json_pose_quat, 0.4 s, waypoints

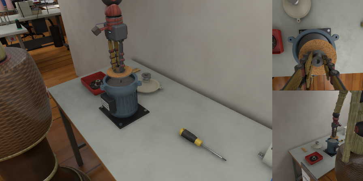R 513 -95 263, 0 0 -100, 22 -98 0, 27. Base. Camera 278 -806 623, 33 76 -55, 90 -43 -5
{"arm": {"position": [0.513, -0.095, 0.263], "rotation": [0.001, 0.994, 0.108, -0.002], "gripper": 0.027}, "base": [0.000, 0.000, 0.000]}

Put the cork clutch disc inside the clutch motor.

{"arm": {"position": [0.517, -0.082, 0.241], "rotation": [0.000, 0.994, 0.107, -0.006], "gripper": 0.000}}
